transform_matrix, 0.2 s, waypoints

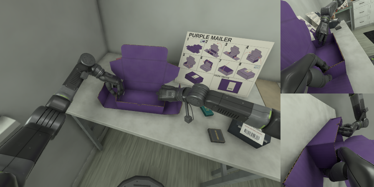R 546 -98 31, 62 0 -78, 6 100 5, 0, tips 15 41 124, 25 53 125, 1 53 125, -10 43 56, -22 42 51. L 533 155 47, -27 -15 -95, -12 99 -13, 0, tips 15 -42 124, 24 -54 126, 8 -53 124, -10 -42 55, -22 -42 50. Base. Head 3 44. Camera 107 4 544, 67 4 -74, 5 -100 0
right matrix: -0.779 0.059 0.624 0.546 0.079 0.997 0.004 -0.098 -0.622 0.053 -0.782 0.031; gripper: 0.000; thumb: 0.015 0.041 0.124; index: 0.025 0.053 0.125; middle: 0.001 0.053 0.125; ring: -0.010 0.043 0.056; little: -0.022 0.042 0.051
left matrix: -0.956 -0.117 -0.269 0.533 -0.078 0.985 -0.154 0.155 0.283 -0.126 -0.951 0.047; gripper: 0.000; thumb: 0.015 -0.042 0.124; index: 0.024 -0.054 0.126; middle: 0.008 -0.053 0.124; ring: -0.010 -0.042 0.055; little: -0.022 -0.042 0.050
base: 0.000 0.000 0.000
head: 0.052 0.768

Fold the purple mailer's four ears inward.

right matrix: -0.781 0.057 0.622 0.547 0.078 0.997 0.006 -0.098 -0.620 0.053 -0.783 0.028; thumb: 0.014 0.041 0.124; index: 0.023 0.055 0.125; middle: 0.001 0.055 0.125; little: -0.021 0.041 0.052
left matrix: -0.949 -0.123 -0.290 0.532 -0.083 0.986 -0.145 0.155 0.304 -0.114 -0.946 0.039; thumb: 0.019 -0.075 0.105; index: 0.019 -0.034 0.117; middle: 0.005 -0.039 0.117; ring: -0.010 -0.043 0.056; little: -0.021 -0.041 0.052
